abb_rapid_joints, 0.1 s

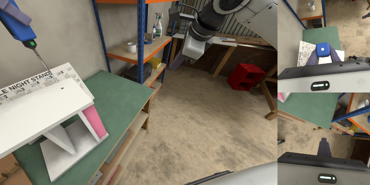R joints 98 58 -68 117 82 -100 0, 487 -263 368, 48 -2 -88, 73 -54 42, 0. L joints 109 37 -54 72 94 -105 -2, 556 203 543, 41 -39 -82, -69 -72 -1, 42. Torso joints 390. Base. Head -15 43. Camera 150 -22 584, 70 -19 -69, -26 -97 0
T_ROB_R: MoveAbsJ [98.4,57.9,-67.6,117.4,81.9,-100.4,-0.5], vmax, fine, tool0;
T_ROB_R: g_MoveTo 0.0;
T_ROB_L: MoveAbsJ [108.9,37.5,-54.4,72.1,93.8,-104.5,-2.2], vmax, fine, tool0;
T_ROB_L: g_MoveTo 41.6;
Set_torso [390.4];
Set_base [0.0,0.0,0.0];
Set_head [-14.9,43.4];

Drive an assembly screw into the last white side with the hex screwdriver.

T_ROB_R: MoveAbsJ [98.4,57.5,-67.7,117.3,81.8,-100.6,-0.2], vmax, fine, tool0;
T_ROB_L: MoveAbsJ [108.9,37.8,-54.2,72.2,93.9,-104.6,-2.3], vmax, fine, tool0;
T_ROB_L: g_MoveTo 31.7;
Set_base [-0.1,0.0,-1.1];
